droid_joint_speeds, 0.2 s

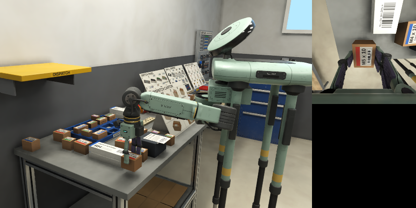R joints -105 105 79 93 75 100 27, 517 430 86, 0 0 -100, -33 -95 0, 53. Torso joints 592. Base. Camera 265 1305 553, 17 -95 -26, -98 -19 4

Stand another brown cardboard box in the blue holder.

[0.17, 0.24, -0.22, -0.05, -0.24, 0.20, -0.10, 0.64, 0.000, 0.000, 0.000, 0.00]
